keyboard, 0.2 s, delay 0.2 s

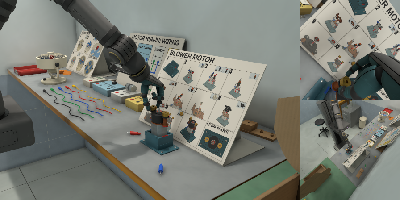R 8 289 845, 2 100 0, 83 -1 56, 14, tips 12 21 105, 14 57 105, 5 38 58. Base. Camera 411, 0 30 95, 100 1 0

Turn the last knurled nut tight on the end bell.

> x14 thumb 4 4 0 index -2 -4 -1
